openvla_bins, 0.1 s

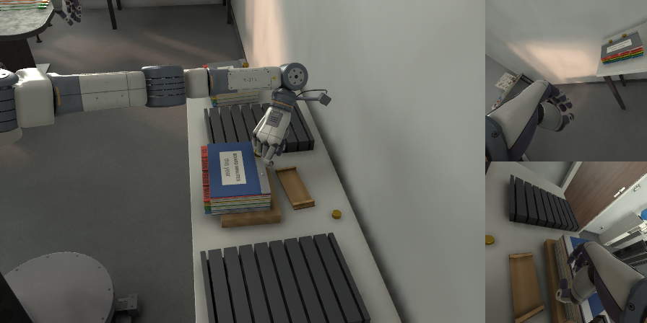R 83 -1 1100, -1 78 63, -48 55 -69, 20, tips 16 22 106, 17 71 108, 6 44 74, -10 40 66, -21 39 59. L -547 -459 1345, 11 66 74, -67 60 -44, 10, tips 15 -35 124, 21 -59 126, 4 -60 125, -12 -60 121, -28 -62 109. Base. Camera 818, 0 -76 -65

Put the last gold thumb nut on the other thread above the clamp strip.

141 138 125 128 106 105 54 128 128 128 128 128 128 128 128 128 128 128 128 128 128 128 128 128 128 128 128 128 27 128 128 128 128 128 128 128 128 128 128 128 128 128 128 128 128 128 128
